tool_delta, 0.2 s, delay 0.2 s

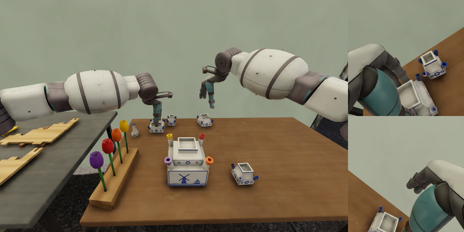R 184 279 711, 0 100 0, -17 0 99, 119, tips 21 -14 152, 30 130 154, 6 130 155. L -93 373 654, 0 100 0, 1 0 -100, 53, tips 21 -21 153, 30 -94 155, 6 -95 154. Head 10 28. Camera 1245, 0 47 88, 100 0 0

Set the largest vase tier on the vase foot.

R500500500t500500500i500500500m500500500 L500500499500500500480t502473495i500518497m500511498 E500500
